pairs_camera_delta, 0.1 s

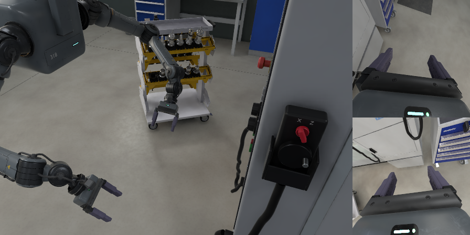R -217 299 943, 70 60 38, -23 70 -67, 83. L -68 46 1397, -28 95 -15, -95 -24 21, 94. Camera 1855, 1 -80 -59

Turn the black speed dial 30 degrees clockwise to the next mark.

R: position x=+37 y=-33 z=-25 rotation rx=-2.0 ry=+2.9 rz=-2.2 grip=-28 | L: position x=+0 y=+0 z=+0
